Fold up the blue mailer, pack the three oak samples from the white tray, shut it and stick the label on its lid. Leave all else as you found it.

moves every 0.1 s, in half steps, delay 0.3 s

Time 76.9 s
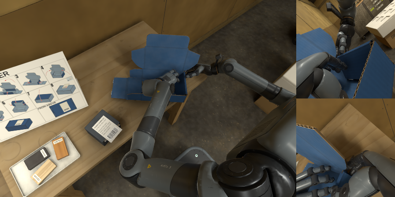C561 R568702397420531449468550580046t526526623i527586625m506591625r484584621e677665337 L545706382515594530433533433096t518512622i528400625m506394625r481386618e506646270

R498498496t499488501m500493500r500498500 L501500496495502504500t500501500i500498499m500499500r498484498
Rt500486501 L497504500494512498500t500504499i501495498m500496500r499488498
R497502500t500485500 L494506501493526492500i501494498
Rt500495500m500498500 L495508504495530489500i501493497
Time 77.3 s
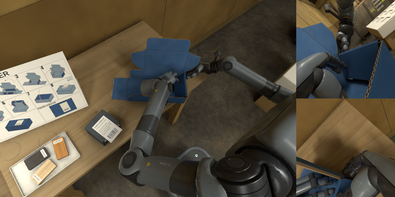C561 R567701398420530448468553579044t517523623i527581625m506587625r484582621e677665338 L544708383515595526433529432095t517509623i529398625m506397625r483405623e506645272

R502502501t500501500 L496508502498530489500i501494498
R504500501t500504500 L497512500502526487500
R504500501500504500500 L495516496505520484500
R504504498500516500500t500504500 L497514498504510488500
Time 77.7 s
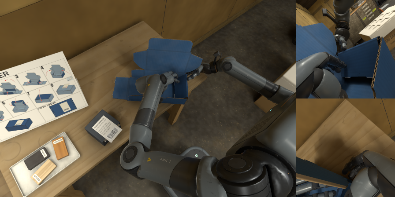C561 R566701398420530447468552579056t517508624i527581625m506582625r484581621e677665339 L543709383523595520425530441096t517513622i529394624m506393625r482394621e507644277

R507506498500530500500t500504500 Li500499500
R508508496500536500500t500505500 L498514499500502500500
R506508495500538500500 L498514499t498499500i500501500
R505510494500538500500e468510412 Li500502501
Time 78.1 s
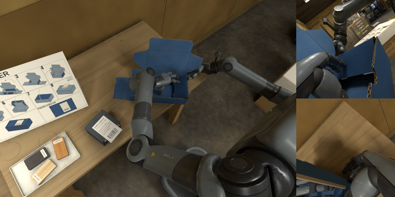C561 R567701398418530452472552580054t517510624i527581625m506581625r484581621e677666336 L543710383535592519421539453096t518514622i529391622m506393625r482393621e511646283

R505512494500538500500t498506499e466504418
R502512487501534498500t497507499e469500423 Li500502501
R501512478503526500500t496508499e472496430
R496512465504516498500t495508500e486492441 Lt497498501i500502501
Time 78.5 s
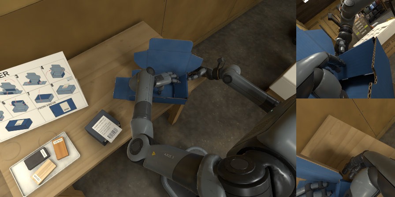C561 R569702398408529475493552585055t519510624i527581625m506581625r484581621e673668319 L543710383534592518420538454096t518514622i529392622m506393625r482393621e511645284

R493512452504508498500t493506500e503488452
R492510447502500497500t491504500e516486467
R493510445500494497500t489503499e527486483
R491508451493492500500t488501499e533488502 Li500502501
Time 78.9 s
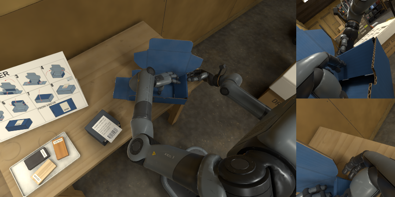C561 R571702394404528494509552585050t522514623i527581625m506581625r484581621e669667305 L543710383534592518420538454096t518514622i529393623m506393625r482393621e511645284

R488506462483494500500t491501499i499489500e534492518 Lt497496501
R485496477473496503500t502497501i498483500e524498528 Lt497494502
R488490493469502505500t505496501i499486499e513504529 Lt498493502
R487488498469508505500i499488499e504504522 Lt499492502
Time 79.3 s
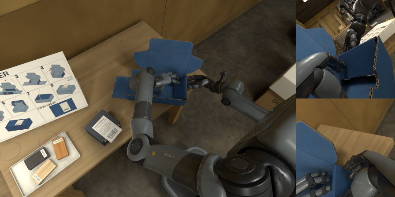C561 R571702385404528493510552585054t513517623i528593624m506581625r484581621e674665301 L543710382534592517420538454096t517516621i529394624m506393625r482394621e511645284

R484490498474514506500e494504508 Lt499492503i500499500
R484494495484522505500t501499500e477502481 Lt499491503
R482496494492528504500e459502455 Lt499490503
R480496493495534504500i500496500e450498446 Lt499490503
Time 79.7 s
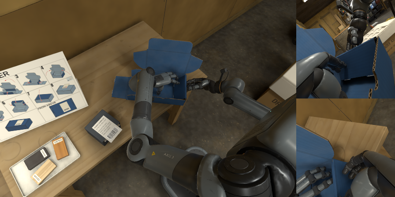C561 R570700382404525491511568572050t516514624i527579624m506581625r484581621e677664305 L543710383534593517420538454096t516517620i529395624m506393625r482393621e511645283

R482496494495532504500e453496453 Lt499489503
R485498497496520502500i500498501e468496472 L503512500502500497500
Lt500490503
Ri500498501 Lt500491503
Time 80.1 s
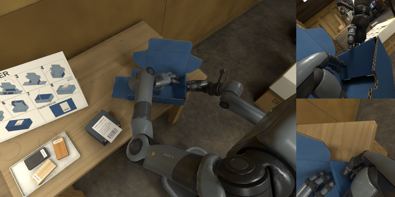C561 R568700381403523510524575562050t517513624i526577624m506581625r484581621e670664296 L543710383533593517420538453096t516515621i529394623m506393625r482393621e511645283

R490500503500498503500i500499500 Lt501491502
L504512501t501492502
Ri500500499
Ri500501500 Lt502495502
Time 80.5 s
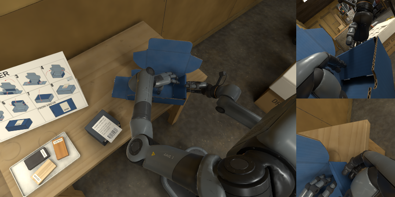C561 R568699381404523519530576558050t517513624i526578625m506581625r484581621e666663292 L542710382533593518420538453096t515512622i529394623m506393625r482393621e511645283

Ri500501500
Lt502496502
Ri500501500
Lt502496502
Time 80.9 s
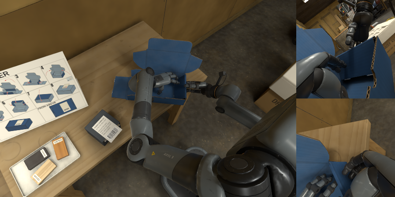C561 R567699381404522519529576559051t517513624i526579624m506581625r484581621e666663292 L543710383534592518420538454096t516510622i529394623m506393625r482393621e511645284

Ri500502501 Lt503496501i500499499
hold
R493506500511494495500e513502512 Lt503497501
R492512497524490490500i500503500e525502520
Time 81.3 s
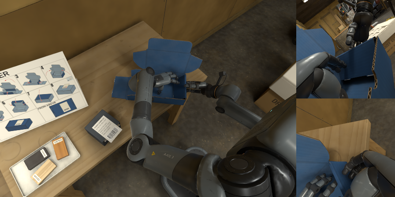C561 R567699381404522519529576559051t517513624i527579624m506581625r484581621e666663292 L543710383534592518420538454096t516511622i529394624m506393625r482393621e511645284

R492514494531488488500e523502516 Lt503498501i500501500
R493514492532488486500i500503500e506500499 Lt503499500i500503501
R491516491535488486500e489496482 L503508500499510502500t503501500i499504502
R491516491532488486500e477492471 L500504500495524506500t503502499i499506502
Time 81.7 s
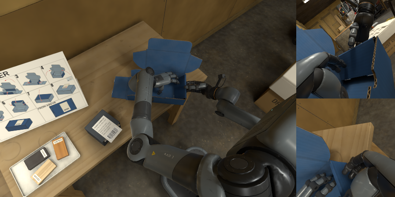C561 R567700381405525518530567568052t517513624i527580625m506581625r484581621e668663294 L543710383534592518420539454096t516511622i529394623m506393625r482393621e511645284

R491514491521490491500e479494477 L498502503493534510500t501504499i499507502
Rt493501500i500499500e488498489 L498500506495536511500t499505498
Ri500498500 L498504506497534510500t498501500i500504501
L495508506497534510500t498498501
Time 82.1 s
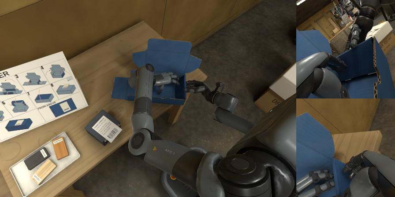C561 R567702379406529518530546583054t524511624i527583625m506581625r484581621e667662290 L543710383533593513414536463096t519513621i529399625m506393625r482393621e512644288

Rt489502500i500497500 L496516505496528512500
Rt488503499 L500520503496522512500i501493499
Rt487503499 L506524499497516515500i501491498
Rt486504499i500496500 L510526497499510519500i501492498
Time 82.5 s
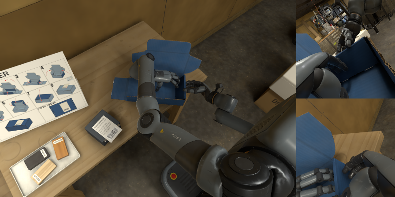C561 R567702379406529517529545584055t525511624i527583625m506581625r484581621e666662289 L542711383530595503406530486096t517514621i528404626m506394625r482393621e518638302

Rt485504499 L507524498499506514500t498498501m500498500
Rt483504499 Li501494498
Rt482504498i500495499 Lt497499500
Rt481504498 Lt497498500i501492497m500496499
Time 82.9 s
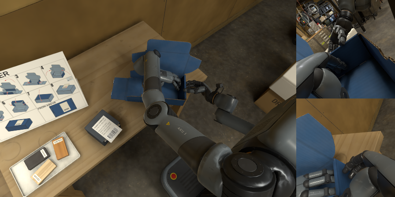C561 R567702379406529518529545584054t523511624i527583625m506581625r484581621e666662289 L543713383519598499402519495096t519514621i529399625m506395625r482393621e523636308

Ri499494500 Li501491497
R494512498493502500500i499494500 Lt496497500i501491496m500495499
R493508500481506506500 Lt496497501i501490496
R491506499473508510500t484504498i499493500 Li501490496
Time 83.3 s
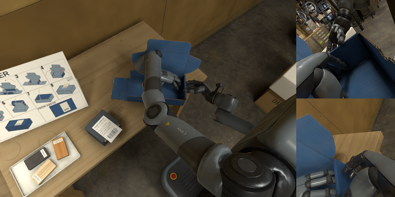C561 R567701379406528518530546584054t521512624i527583624m506581625r484581621e666662289 L543713383517599498402517495096t519514621i529398625m506395625r482393621e522636308

R492502497470508510500e514506522 L507518498
R491500496470508510500t491503499 L511516495t495498500i501490496m500495499
R490496497469506512500t495502500 L515512493500498497500
R488496496479502509500t497502500 L519510491501498496500
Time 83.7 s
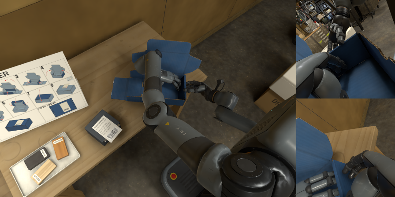C561 R567700379405525520531560573051t511513623i527581625m506581625r484581621e667663291 L543713383517599498402517495096t518513622i529397624m506394625r482393621e522636308

R487496498489498505500t503500501 L522508494501500491500i501491497
R485498497495496504500t510498501 L521506495501502488500i501492497m500494499
R484498498t510497501 L522504496501502488500t499492502i501493497
R484498498498494503500t507498500 L520504497501502488500t500491504i501494498
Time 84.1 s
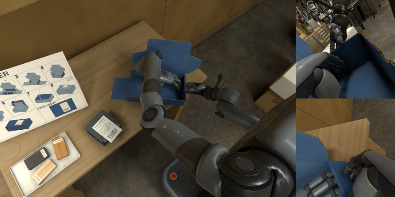C561 R567699379405523521531574560049t505516623i527580625m506581625r484581621e669664294 L544713382518598498402518493096t515516620i529397624m506394625r482393621e520637305

Lt501490503i500497499m500492498
Ri500496500 Lt502489504i500499500
Lt503487505i500500501m500491498
Rm500498499 Lt503486505i500502501m500490498
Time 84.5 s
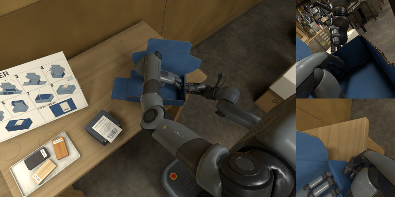C561 R566699379405523520530575558052t516513624i527581625m506582625r484581621e669664295 L546713382522598499403522494096t514518620i529396623m506396626r482393621e521637305

R486502499510494500500 L513508499500502497500t504486505i500500499m500490497
R485506497519490494500 L514510498500502500500t504486505i500499500m500489497
R485508497526488492500 L514512498500502503500t504488504i500496499
R485510497526488492500m500501501 L517516497498502506500t503490503m500488496
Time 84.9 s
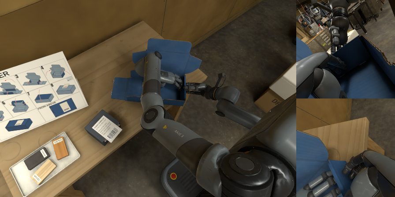C561 R566699379405523520530575559051t516513623i527581625m506581624r484581621e670664295 L546713382522598499403522494096t514516620i529398625m506396626r482393621e521637305

R484512495526488492500 L517516497497502508500i500497499m500488496
R482512497527488490500e488500493 L517518497499502509500t502494502
R484516498527488490500e487502498 L517520497500502510500t502496501m500486496
R483520500527488490500e485504497 L518520499499502512500t502498501e500500500
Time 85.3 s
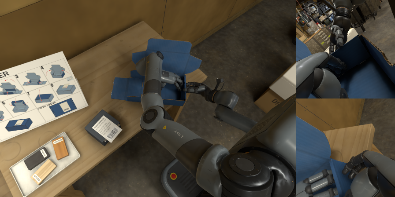C561 R566701378406527520533560573052t518512623i527580624m506581624r484581621e668663291 L546713382519598499402519494095t517509623i529397625m506396625r482393621e520637305

R483518500519488494500e487504501 Lt502499500i500497499m500486496
R483516500510490497500t487507500e494506508 Lt502501500m500485496
R482514501t484508500i500497501 Lt502502500i500496499m500484496
Rt483509500 Lt502503499
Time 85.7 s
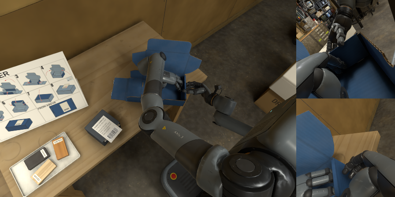C561 R567703378407531522534543584057t527507623i527580624m506581625r484581621e665661287 L545714382513599499401513494094t517506624i529396624m506396625r482393621e519637304

Rt481511500 Lt502504499m500483495
Rt480512499 Lt501504499i501495498m500482495
R482514501t479512498i500498500 Lt501505499
Rt478513497 Li501494498m500481495
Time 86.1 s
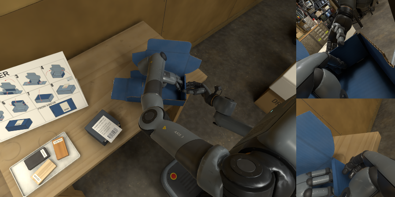C561 R567703378407530522534543584057t528507624i527580625m506581625r484581621e665661287 L546714382513599499401513494095t517508623i529396624m506396625r482393621e519637304

Rt478514497 Lt500505498m500481494
R485512504499492502500 Li501494498
R485506504484496508500t479514498 L520516500
R485502504475498511500 Lt499503499i501494498m500482494
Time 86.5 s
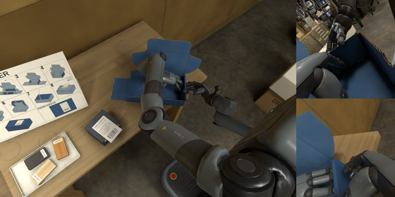C561 R566702378407530522534543583057t526508624i527582624m506581625r484581621e665661287 L545714382514599499401514494096t518511623i529395624m506395626r482393621e519637304

R486500502471496513500t485514498i500495501
R487498501469496515500 L522512501498504503500
R486496499468498516500t493511498e527510547 L522508501498504496500i500498500m500483494
R485496497476496512500t497509498i499493500e521508540 L524504500500502490500t498500500
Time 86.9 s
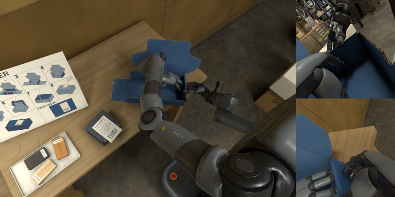C561 R566701378406528520533558574054t515512624i527583624m506581625r484581621e668663292 L545714382514599499401514493096t518513622i529394623m506394625r482393621e519637304

R482498497487494508500t498507498m500497499 L524502500501502488500m500482493
R481500496494494505500t503503500i499492500m500496499 L524500500501502486500t498497501
R479500495496496505500t505501500m500495499 L524498500502502484500t498495502m500479492
Rt506499501i499491500m500496500 L523498502501502486500t498493503m500477492
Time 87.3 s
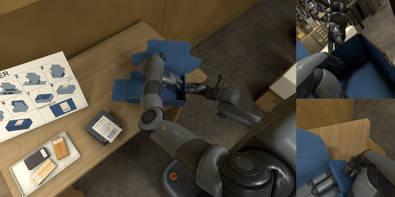C561 R566699378405524518530574561048t507520622i527583625m506584625r484581621e673664298 L546714381516599498402516493096t518518620i529395624m506396626r482393621e519637303

R478500496498494506500t506495501i499491500m500496500 L522500501501504488500t498491503i501493497m500476491
Rt505493501 Lt498490503i501492497m500475491
R478500496t504494501i499491499 L523500502t498490504i501492497
R478500496t502496501i499491500 Lt498489504i501492497m500475491
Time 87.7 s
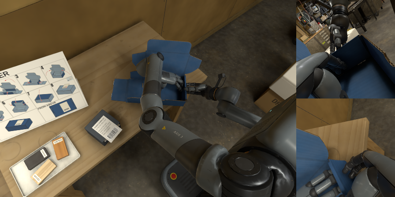C561 R566699378405524519531575559046t512520622i527583625m506582624r484581621e672664298 L547713381521598498402521493096t517519620i529397624m506397626r482393621e520638304

R479502495506490502500i499491500 L523502502502502494500t498489504i501492497m500475491
R482506494517488497500i499491500m500497501 L523504499501502498500t498488504
R482508494524486495500 L521508498502502501500t498488503i501492497m500476490
R482510494525484493500i499490499m500499501 L520508497502502501500
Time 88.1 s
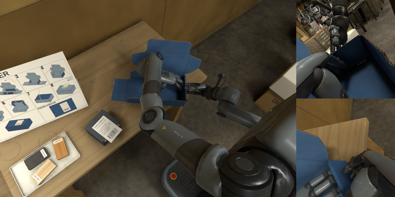C561 R567699378405524519531574559052t517513624i527582625m506581624r484581621e673664298 L547713381521598498402521493096t517517620i529395624m506395625r482393621e520637304

R484510495525486493500 L520512497500502503500
R484512495526486494500m500502500 L521514498499502504500i500496498m500480492
R482514497528488493500m500502500e481500486 L521514498499502504500t500493502i500498499m500482493
R484518498529490491500t495503499e473500483 L523516499500504507500i500501500m500484494
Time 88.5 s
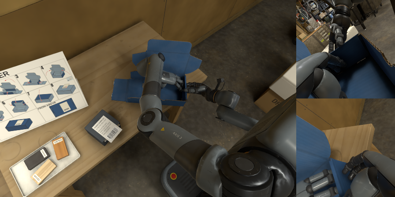C561 R567701378406528518532560573051t518512624i527581625m506578625r484581621e672663295 L546713381516599499402516492096t516512622i529391622m506390624r482393621e518638302

R482518497522490494500m500501500e477502488 L522518501t501495502m500486495
Rt491506500 L522516501499504504500t502496501i500504501m500487495
Rt488507500 Lt502497501i500504502m500487495
Rt486508500i499492500 Lm500487496
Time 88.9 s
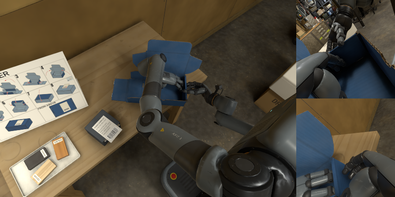C561 R567703378407531521533543584056t527507624i527580624m506580625r484581621e668662289 L545714381513599499401513492096t515510623i530390621m506388623r482393621e518637302

Rt485509499 Lt502497501m500487496
Rt483510499 L518514499t502497501m500487496
Rt482510499 Lt502497501
Rt481511498 Lt502497501
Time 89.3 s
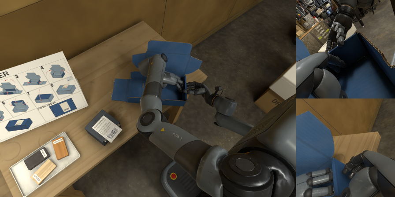C561 R567703378407530521533542584056t528508624i527580624m506581625r484581621e667661288 L546714381512599499401512492096t516511622i529393623m506391624r482393621e518638302

Lt502497501m500486495
Rt482512498
hold
Rt482512498 Lm500486495
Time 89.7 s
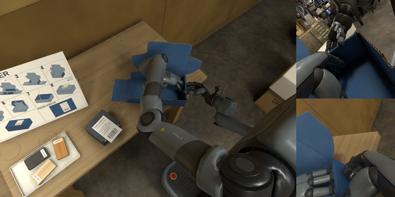C561 R567703377407530522534543584055t526509624i527581624m506581625r484581621e666661288 L546714381512599499401512492096t517512622i529394623m506392625r482393621e518638302

Rt482513499
Ri499492501
Rt483513498
Rt483514498
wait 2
Ri499492499
Rt483514498 Lt500496501m500486496
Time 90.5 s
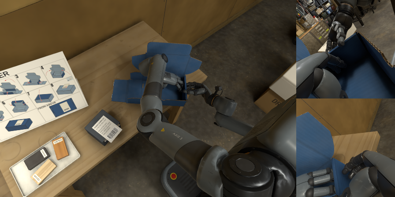C561 R567703377407530522534543584054t525510624i527581626m506581625r484581621e667661288 L546714381512599499401512492096t518512622i529394623m506393625r482393621e518638302

hold
hold
Ri499491499
hold
Rt483515497 Lt500495501
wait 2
Ri499490500
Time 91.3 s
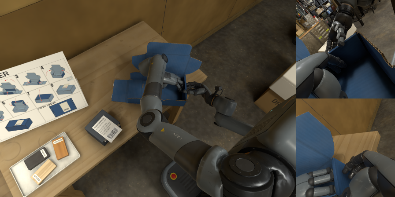C561 R567703377407530521533543584054t525510624i527582624m506581625r484581621e667662288 L546714381512599499401512491096t517512622i529394623m506393625r482393621e518638302

Lt500494501
Ri499489500
R486514502 Lt500496500
R488510503496492502500 L518508499499504502500
R488508506484494508500 L518502499498502503500
R488506506477494511500t484515497 L517498497
R492504504476494510500t486515497i499490499 L518496499499504504500t499503501m500485495
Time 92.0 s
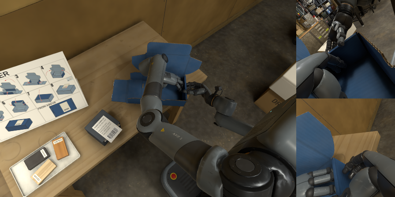C561 R567703377407530521533543584054t525511624i527582625m506581625r484581621e667662288 L546714381511599499401511491096t517511622i529394623m506393625r482393621e518638302

R493502502476496510500 L517496500499504504500t499504500
R492502501476496510500t494513498 Lt500504500m500483494
R492500501475496511500t498512499e525504548 L516498502
R493498500476496512500i499493500m500499500
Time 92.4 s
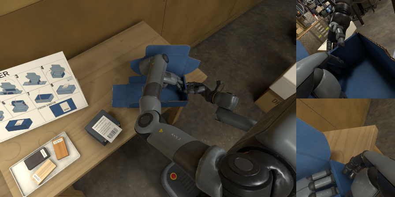C561 R567701378405527517530559575050t512513623i527580625m506581625r484581621e673663296 L546713381510599498401510490096t517509622i529394623m506395626r482393621e516638300

R492498504483490510500t504509500 L518498503502496501500m500482493
R493500510494482505500t505506500i500495500 L518498506502488501500
R495500514498476503500t506504501m500497500 L520498507502482501500m500481493
R494500518499472504500t504501501i500496500m500496500 L521498508502478501500
